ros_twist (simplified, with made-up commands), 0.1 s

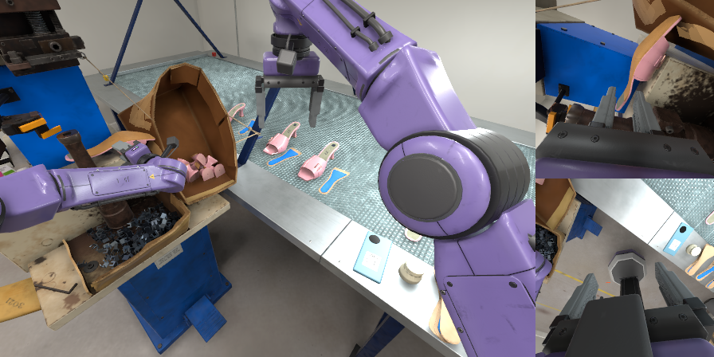R 584 -58 395, 0 0 -100, 0 -100 0, 94. L 710 388 245, 60 80 -4, 9 -12 -99, 29. Camera 135 -3 618, 76 -3 -64, -3 -100 0

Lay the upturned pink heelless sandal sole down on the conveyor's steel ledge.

right_twist: {linear: {x: 0.000, y: 0.000, z: 0.000}, angular: {x: 0.00, y: 0.00, z: 0.00}}
right_gripper: {position: 0.094}
left_twist: {linear: {x: 0.013, y: 0.044, z: -0.022}, angular: {x: 0.01, y: 0.01, z: 0.09}}
left_gripper: {position: 0.029}
